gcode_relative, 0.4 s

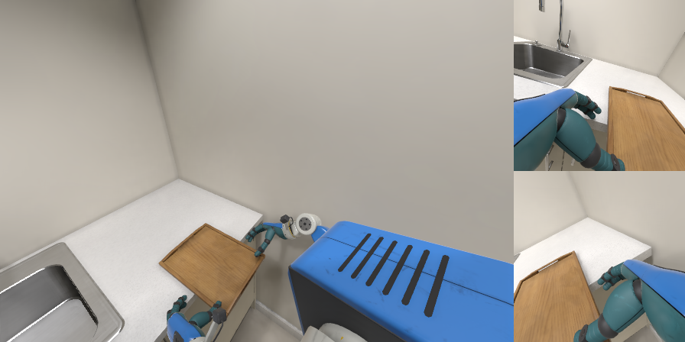R 437 -380 935, 24 82 -52, 87 -42 -27, 84, tips 15 -3 124, 21 96 125, 4 96 125. L 399 -139 949, 46 -67 -58, -79 -61 8, 84, tips 15 3 124, 22 -96 125, 4 -96 125. Base. Head -46 29. Camera 115 -69 1493, 61 -63 -48, -72 -70 0

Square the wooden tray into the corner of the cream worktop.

T1 G91 G1 X-2.4 Y-15.0 Z20.4 A-3.3 B-4.6 C-6.4 S84.7
T2 G91 G1 X34.0 Y9.4 Z-3.3 A4.6 B-3.1 C-15.0 S84.4
